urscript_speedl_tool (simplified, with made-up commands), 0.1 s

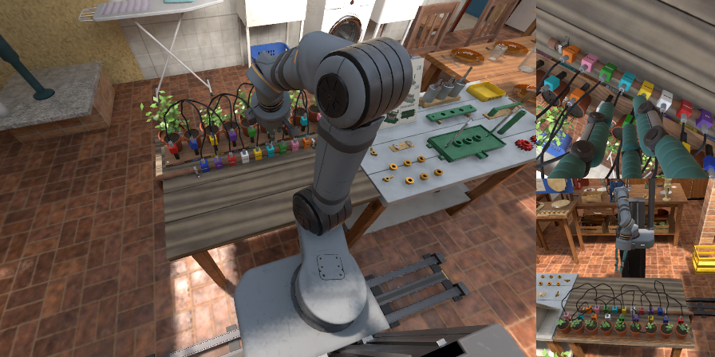R 18 517 570, 6 90 43, -12 43 -90, 27. Base. Head -17 54. Camera 790, 0 81 59, 100 0 0

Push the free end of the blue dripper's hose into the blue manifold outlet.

halt
